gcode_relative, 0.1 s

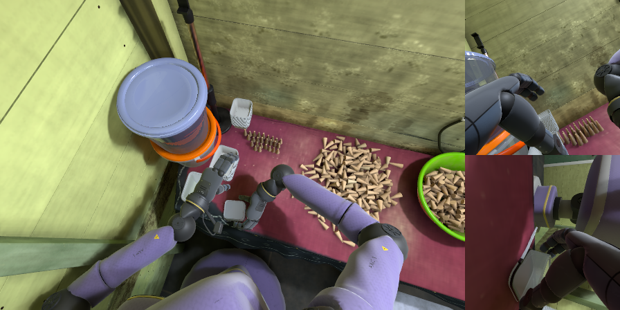R 328 -269 34, 42 61 -67, -82 57 0, 76, tips 17 -6 105, 26 86 107, 7 86 107. L 422 -289 182, 25 -66 -70, -53 51 -67, 83, tips 17 11 104, 26 -92 107, 7 -92 107. Camera 222 -247 856, 34 -10 -94, -47 -88 -7

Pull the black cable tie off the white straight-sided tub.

T1 G91 G1 X-1.6 Y-2.7 Z7.6 A0.0 B0.0 C0.0 S76.3
